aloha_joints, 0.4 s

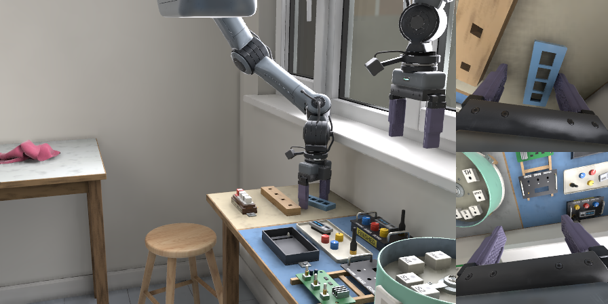R joints 89 89 -109 128 -74 -12 127, 293 -418 325, 0 0 -100, 0 100 0, 94. L joints 35 18 -82 67 -53 -41 53, 353 84 15, 0 0 -100, 93 37 -1, 80. Torso joints 621. Base. Camera -331 -1217 534, 29 92 -25, 95 -30 0
[0.608, 0.313, -1.430, 1.173, -0.921, -0.707, 0.921, 0.85, 1.555, 1.546, -1.903, 2.226, -1.293, -0.210, 2.220, 1.00, 0.621, 0.000, 0.000, 0.000]

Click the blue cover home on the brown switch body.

[0.607, 0.313, -1.430, 1.173, -0.920, -0.707, 0.920, 0.42, 1.555, 1.546, -1.903, 2.226, -1.293, -0.209, 2.220, 1.00, 0.621, 0.000, 0.000, 0.000]
